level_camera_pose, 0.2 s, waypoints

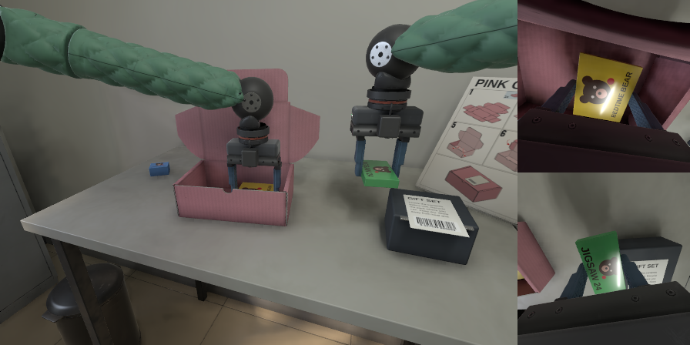R 225 207 487, 0 100 0, 98 0 -21, 56. L -17 284 563, 0 100 -1, 98 0 -21, 89. Base. Camera 321, -1 39 92, 100 3 0
R556552372500600500598500479056 L496571391500600499598500479089 B500500500

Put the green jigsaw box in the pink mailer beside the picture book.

R556552372500600500598500478054 L496577390500600500598500478100
